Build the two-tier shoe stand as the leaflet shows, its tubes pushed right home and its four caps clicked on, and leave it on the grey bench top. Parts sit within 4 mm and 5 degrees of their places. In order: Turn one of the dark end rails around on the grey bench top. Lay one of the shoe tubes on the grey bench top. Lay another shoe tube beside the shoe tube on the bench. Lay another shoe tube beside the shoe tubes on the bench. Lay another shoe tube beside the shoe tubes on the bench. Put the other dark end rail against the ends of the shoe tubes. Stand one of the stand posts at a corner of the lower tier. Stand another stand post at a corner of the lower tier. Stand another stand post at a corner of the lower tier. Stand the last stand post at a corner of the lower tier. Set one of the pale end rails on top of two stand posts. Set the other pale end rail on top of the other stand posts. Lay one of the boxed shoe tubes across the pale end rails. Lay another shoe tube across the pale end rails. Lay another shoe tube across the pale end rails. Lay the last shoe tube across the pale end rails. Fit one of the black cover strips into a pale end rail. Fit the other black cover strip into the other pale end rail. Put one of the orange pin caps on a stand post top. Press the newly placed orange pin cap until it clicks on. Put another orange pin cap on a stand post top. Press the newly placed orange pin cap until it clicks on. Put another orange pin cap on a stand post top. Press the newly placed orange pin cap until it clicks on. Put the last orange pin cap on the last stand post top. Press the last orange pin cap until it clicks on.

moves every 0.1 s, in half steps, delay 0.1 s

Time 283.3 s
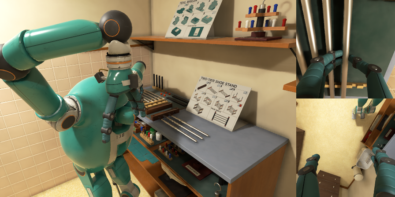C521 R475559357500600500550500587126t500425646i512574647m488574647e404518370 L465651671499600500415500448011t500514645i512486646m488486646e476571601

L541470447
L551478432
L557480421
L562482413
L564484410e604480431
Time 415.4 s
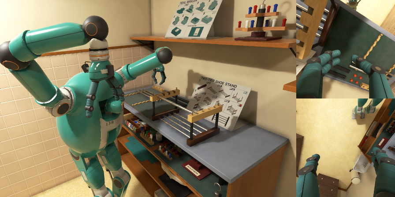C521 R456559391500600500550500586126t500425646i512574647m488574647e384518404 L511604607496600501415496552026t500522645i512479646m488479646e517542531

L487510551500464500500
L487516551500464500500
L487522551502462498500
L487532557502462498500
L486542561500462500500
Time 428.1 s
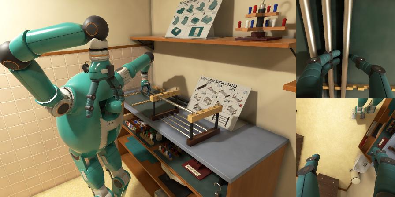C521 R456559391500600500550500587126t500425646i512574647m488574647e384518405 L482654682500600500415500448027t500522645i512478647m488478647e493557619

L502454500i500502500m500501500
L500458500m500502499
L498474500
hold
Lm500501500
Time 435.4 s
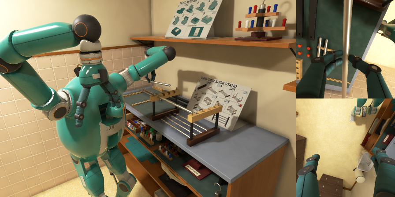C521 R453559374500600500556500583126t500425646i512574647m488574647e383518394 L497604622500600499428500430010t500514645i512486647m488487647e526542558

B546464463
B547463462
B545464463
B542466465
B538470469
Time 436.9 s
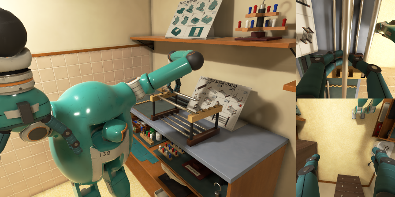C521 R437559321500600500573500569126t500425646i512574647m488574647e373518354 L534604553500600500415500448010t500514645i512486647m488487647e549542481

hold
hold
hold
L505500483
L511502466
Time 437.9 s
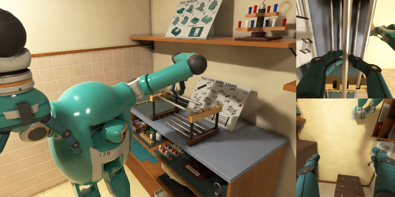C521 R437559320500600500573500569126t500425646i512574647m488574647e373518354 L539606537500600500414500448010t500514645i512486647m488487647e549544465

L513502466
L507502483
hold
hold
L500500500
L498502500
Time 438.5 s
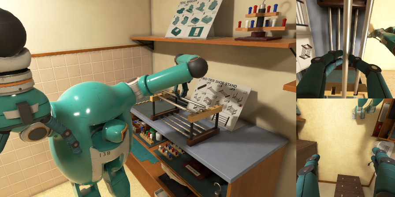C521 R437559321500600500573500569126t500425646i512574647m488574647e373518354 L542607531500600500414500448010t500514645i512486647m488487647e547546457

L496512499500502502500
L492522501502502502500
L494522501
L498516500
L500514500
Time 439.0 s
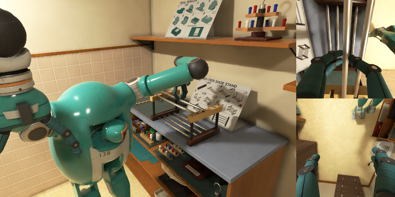C521 R437559320500600500573500569126t500425646i512574647m488574647e373518354 L540611531500600501414500449010t500514645i512486647m488487647e548547456

L500516500
L500518500
L500518500
Lt500487495i500512495m500513494
hold
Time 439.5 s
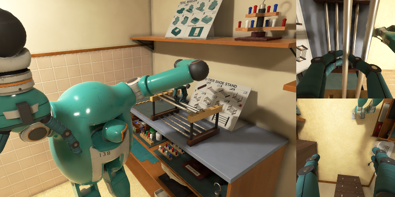C521 R437559320500600500573500569126t500425646i512574647m488574647e373518354 L541615531500600501414500449010t500514645i512486647m488487647e548549457

hold
L500502500t500490496i500508497m500509496
Lt500496499i500503499m500503499
Lt500501500i500499500m500499500
Lt500502500i500498500m500498500
Lt500503500i500497500m500497500
L500502500t500504500i500496500m500496500
Lt500505500i500495500m500494500
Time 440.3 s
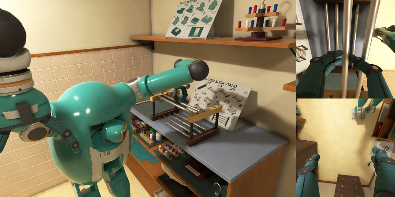C521 R437559320500600500573500569126t500425646i512574647m488574647e373518354 L541615531500600501414500449015t500517646i512484646m488485647e549549457

Lm500496500
hold
hold
L500496500
L500480500e494486499
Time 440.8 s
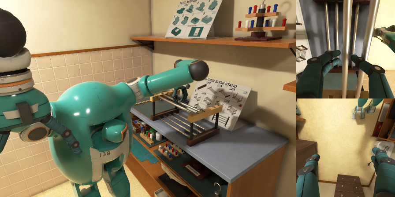C521 R437559320500600500573500569126t500425646i512574647m488574647e373518354 L540615531500600501414500449025t500522646i512480646m488480647e549549457

L499462504m500499500
L486454527
L472460551
L464470569
L463478573
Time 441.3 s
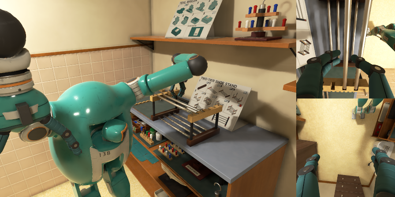C521 R437559320500600500573500569126t500425646i512574647m488574647e373518354 L537606538500600501414500449025t500522646i512480646m488479647e548544462

L469486560
L478490540
L489494520
L497498507
hold
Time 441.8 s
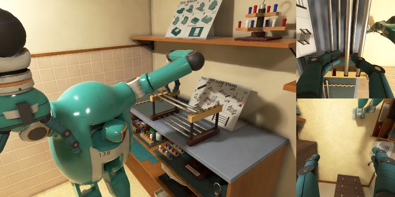C521 R437559320500600500573500569126t500425646i512574647m488574647e373518354 L530603550500600500414500449025t500522646i512480646m488479647e549542477

hold
B499501501
B498505505
B496511510
B493518516
B490523521
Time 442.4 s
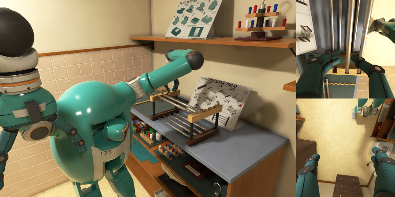C521 R441559323500600500571500570126t500425646i512574647m488574647e375518355 L530602554500600501415500447025t500522646i512480646m488479647e550542481

B488527525
B487531528
B486533531
B485535533
B484536533
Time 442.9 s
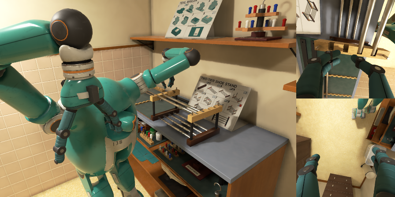C521 R460559342500600500564500577126t500425646i512574647m488574647e390518366 L525603581500600501421500439025t500522646i512480646m488479647e552542507

B485535533
B485534532
B486532530
B488529527
B490524523
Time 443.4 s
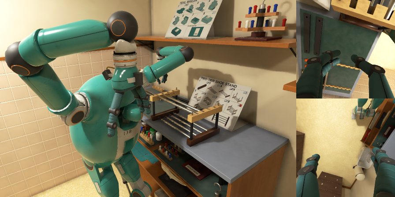C521 R480559365500600500554500584126t500425646i512574647m488574647e408518381 L516603610499600500429500430025t500522646i512480646m488479647e551542541

B492519518
L498498496 B494514513
B496509508
hold
hold
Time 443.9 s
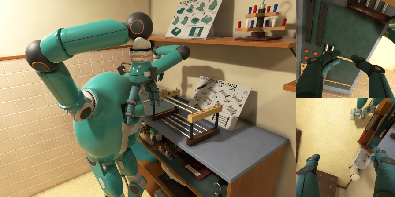C521 R487559377500600500550500587126t500425646i512574647m488574647e416518389 L510603623499600500432500426025t500522646i512480646m488479647e549542558

hold
hold
hold
L498518518500504500500
L497536534500508500500
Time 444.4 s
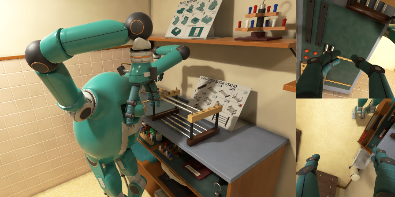C521 R487559376500600500550500587126t500425646i512574647m488574647e416518389 L510603623499600501432500427025t500522646i512480646m488479647e549542558

L495556550500510500500
L494568562500512500500
L493576570500514500500
L492578572500516500500
L493578570502516500500
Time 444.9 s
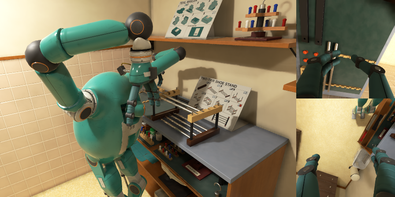C521 R487559376500600500550500587126t500425646i512574647m488574647e416518389 L509620638499600500424499435025t500522646i512480646m488479647e545545573

L493576570502514500500
L493574568502514500500
L493570564500514500500
L495556550500512500500
L495538536502508500500
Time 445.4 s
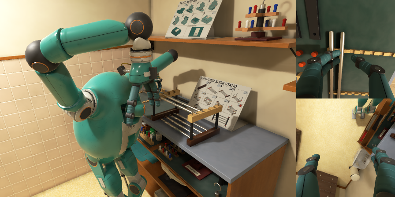C521 R487559376500600500550500587126t500425646i512574647m488574647e416518389 L507640656499600499416499446025t500522646i512480646m488479647e535551592

L498518518
hold
L502500500
hold
L497500504
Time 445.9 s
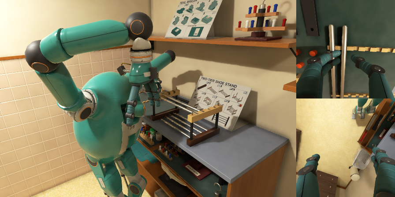C521 R487559376500600500550500587126t500425646i512574647m488574647e416518389 L506643660499600500415499448025t500522646i512480646m488479647e531553596

L487504520
L474508541
L461514565
L453516582
L448516590
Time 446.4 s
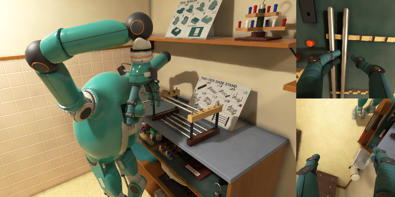C521 R487559376500600500550500587126t500425646i512574647m488574647e416518389 L500645670499600500415499448025t500522646i512480646m488479647e523555603

L452518584500500498500
L463526564
L478532541
L491538521
L499538508
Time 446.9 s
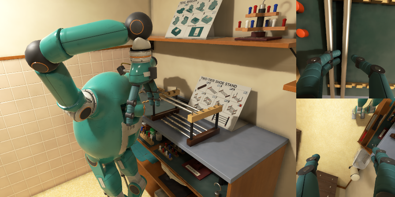C521 R487559376500600500550500587126t500425646i512574647m488574647e416518389 L490652687499600500415499447025t500522646i512480646m488479647e498566617

L502524500
hold
Li500497501m500497501
hold
Lt500495500i500502501m500502501
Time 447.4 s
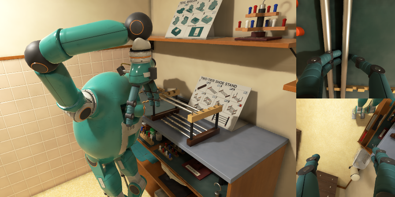C521 R487559376500600500550500587126t500425646i512574647m488574647e416518389 L490655688500600501415501448024t500522646i512481646m488481646e496568618

L502502500t500494500i500503501m500503501
L502496498t500494500i500504501m500504501
L502496498t500494500i500505500m500505500
L502496498t500494500i500506500m500506500
Lt500499500i500506500m500502500
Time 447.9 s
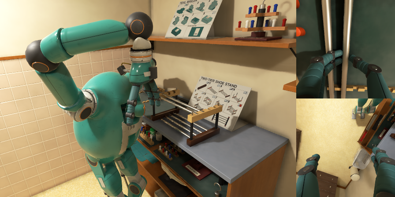C521 R487559376500600500550500587126t500425646i512574647m488574647e416518389 L490654688500600500415500448013t500515646i512485647m488485647e497568618

Lt500494497i500504498m500505498
Lt500489495i500508496m500509496
Lt500484493i500510495m500512495
L500484500t500485493m500511495
L500462498t500485493i500511495
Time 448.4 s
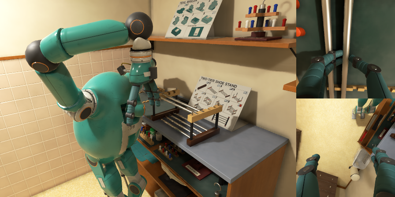C521 R487559376500600500550500587126t500425646i512574647m488574647e416518389 L490654687500600500415500447011t500514646i512486647m488487647e496568618

L506440485i500511496m500511496
L515424462
L524416443
L527416433
L527418431
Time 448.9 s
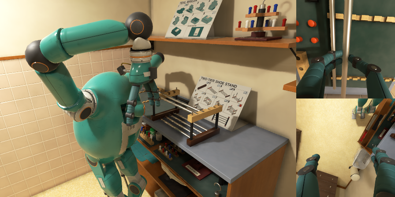C521 R487559376500600500550500587126t500425646i512574647m488574647e416518389 L494636679499600501415500448010t500514645i512486647m488486647e512557611

L527418433
L527418433
L525418431
L528422427
L531430421
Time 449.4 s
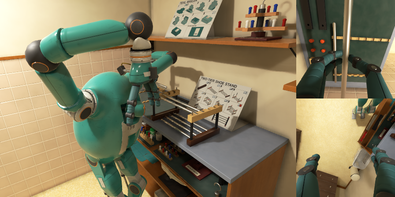C521 R487559376500600500550500587126t500425646i512574647m488574647e416518389 L501614660499600501415500448010t500514645i512486647m488486647e534555594

L534442414
L537456408498500500500
L537472402
L538486398498500502500
L540496398
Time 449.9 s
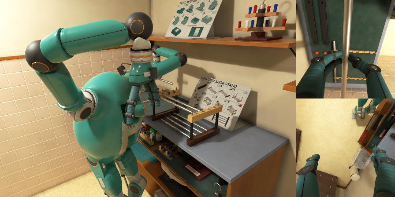C521 R487559376500600500550500587126t500425646i512574647m488574647e416518389 L511602636500600501415500448010t500514645i512486647m488486647e548556575

L540500398e530494395
L540500398e521480386
L540498398e516492385
L540498396e506496382
L540498398e492488378
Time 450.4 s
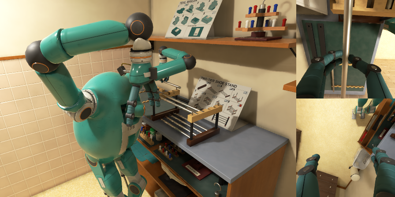C521 R487559376500600500550500587126t500425646i512574647m488574647e416518389 L522602609499600501415500448010t500514645i512486647m488486647e556556546

L540500398e486502379
L540500398t500486494i500512495m500513495e482516380
L540500398e466504378
L542500399e456504381
L540502398e443502385
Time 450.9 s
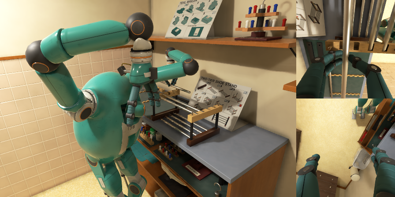C521 R487559376500600500550500587126t500425646i512574647m488574647e416518389 L533602581499600501415500448010t500514645i512486647m488486647e552556512

L540508398e434508390
L540508398e425502399
L540508400e422506409
L539510402e426522421
L539510402e426518434
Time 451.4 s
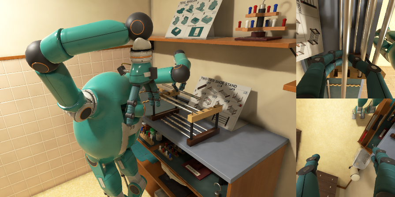C521 R487559376500600500550500587126t500425646i512574647m488574647e416518389 L544604554499600501415500448010t500514645i512486647m488486647e534558483

L534510416e432506448
L525506435e452504467
L515502462498500500500
L506502485
hold
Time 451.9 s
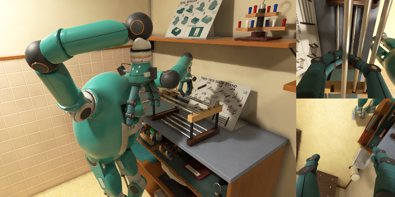C521 R487559376500600500550500587126t500425646i512574647m488574647e416518389 L551606537499600501415499448010t500514645i512486647m488486647e519562471

hold
L500500500
L500508500
L502524502498500500500
L501530504
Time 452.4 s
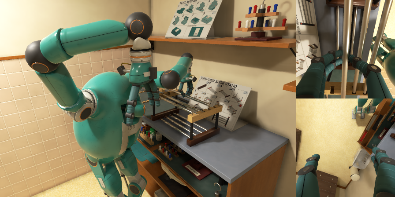C521 R487559376500600500550500587126t500425646i512574647m488574647e416518389 L551607537499600500415499448010t500514645i512486647m488486647e519563471

L500522502
L498516500
L500514500500500498500
L500516500
L500518500
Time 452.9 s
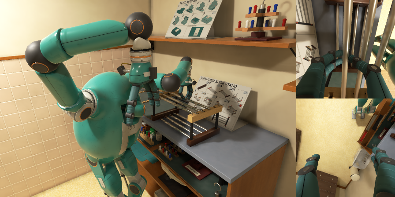C521 R487559376500600500550500587126t500425646i512574647m488574647e416518389 L551613537500600500415500448010t500514645i512486647m488486647e520566471

L500516500
hold
hold
hold
Lt500490496i500509496m500510496
L500500500t500497499i500503499m500503499
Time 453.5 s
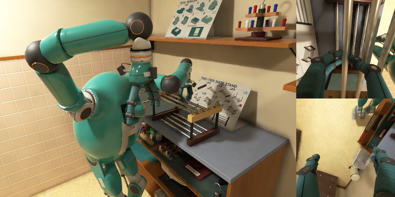C521 R487559376500600500550500587126t500425646i512574647m488574647e416518389 L551616537500600500415500448010t500514645i512486647m488486647e520569470

Lt500501500i500499500m500499500
Lt500502500i500498500m500498500
Lt500503500i500497500m500497500
Lt500504500i500496500m500496500
Lt500505500i500495500m500495500
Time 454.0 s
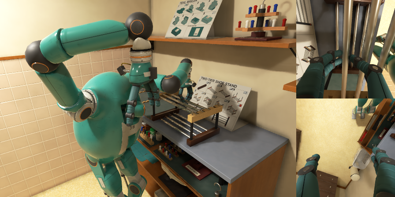C521 R487559376500600500550500587126t500425646i512574647m488574647e416518389 L551616537500600500415500448016t500517646i512484647m488484647e520569470

hold
Li500498500
hold
L500496500
L500476502
L501456508t500501500e503462508
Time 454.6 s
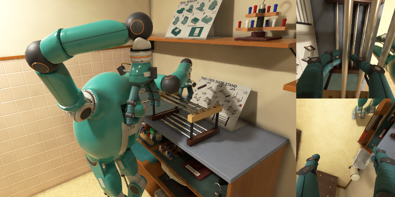C521 R487559376500600500550500587126t500425646i512574647m488574647e416518389 L551615537500600500415500448025t500521646i512480647m488479647e520568470

L505452539500504500500
L510460576500506500500
L513474599500508502500
L514482607500510500500e576458581
L514488609502510500500e569462586
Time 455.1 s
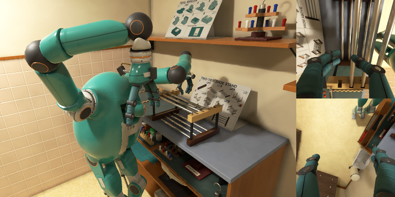C521 R487559376500600500550500587126t500425646i512574647m488574647e416518389 L553605551499600499413499451026t500522646i512480647m488479647e530557481

L512494607502508500500e562468591
L512498607502508500500
L514500607500510498500
L514500609500510498500
L514504607502508500500
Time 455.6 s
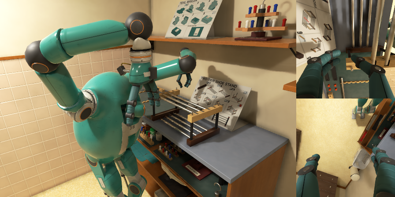C521 R487559376500600500550500587126t500425646i512574647m488574647e416518389 L556603580499600499409499459026t500522646i512480647m488479647e547549506

L512520603502508500500e528500595
L511542594502508500500e522508590
L510566578502506498500
L508584564502506498500
L507592553
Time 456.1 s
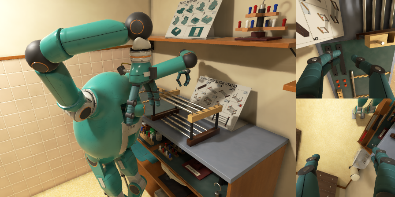C521 R487559376500600500550500587126t500425646i512574647m488574647e416518389 L559612606499600500406499466026t500522646i512480647m488479647e555551531

L507594551500504500500
L507592549500504500500
L506586547502504498500
L503570537502504498500
L503550525
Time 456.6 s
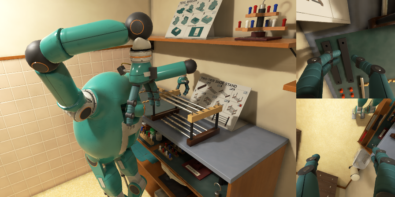C521 R487559376500600500550500587126t500425646i512574647m488574647e416518389 L561636620499600500405499470026t500522646i512480647m488479647e558564546

L502524512
L501508504500500500500
L500500500
hold
hold
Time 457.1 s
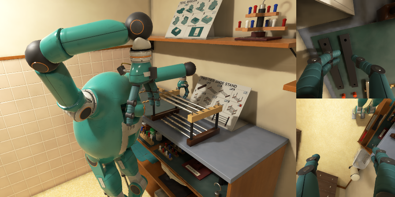C521 R487559376500600500550500587126t500425646i512574647m488574647e416518389 L561643623499600500404499471026t500522646i512480647m488479647e558567550

hold
B498501505
B493504518
B485509536
B479514551
B476516559
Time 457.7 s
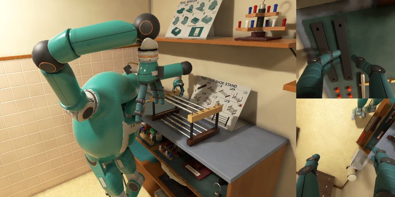C521 R494560383500600500543500590126t500425646i512574647m488574647e420518391 L550643635499600501407499464026t500522646i512480647m488479647e553567559

B476515559
B479512550
B485509535
B494504516
hold
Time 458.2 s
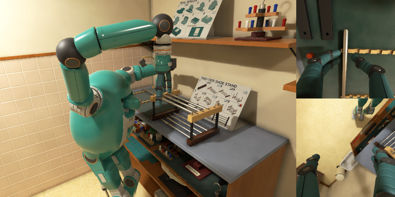C521 R505559407500600500527500596126t500425646i512574647m488574647e433518401 L516643664499600500414499448026t500522646i512480647m488479647e532567591

hold
hold
hold
hold
hold
